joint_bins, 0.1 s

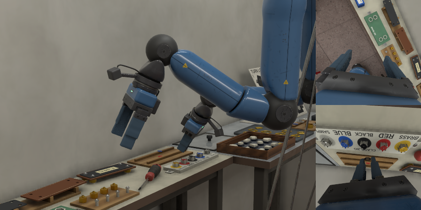R joints -8 -10 101 -15 -62 11, 478 -209 62, 51 -16 -85, 2 98 -17, 19. L joints 30 -7 131 0 -100 -170, 402 401 231, 37 21 -91, 63 -77 8, 94. Torso joints 785. Base. Camera -159 1486 504, 39 -91 -16, -92 -40 -1

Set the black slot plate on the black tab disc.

125 127 128 121 125 143 49 128 128 128 128 128 128 255 128 128 128 128
